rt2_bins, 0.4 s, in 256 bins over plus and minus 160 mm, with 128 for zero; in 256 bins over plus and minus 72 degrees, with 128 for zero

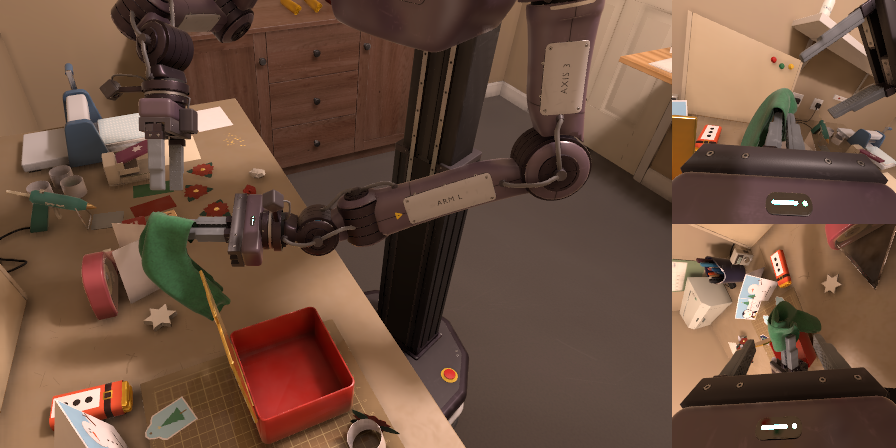R 475 -121 302, 41 42 -81, -56 -58 -59, 84. L 482 -75 239, 72 -70 0, -67 -69 27, 5. Base. Camera 749 505 747, -56 -53 -64, -70 71 2

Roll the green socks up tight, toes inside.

0 127 127 119 126 129 126 61 128 126 117 193 74 107 252 128 128 128
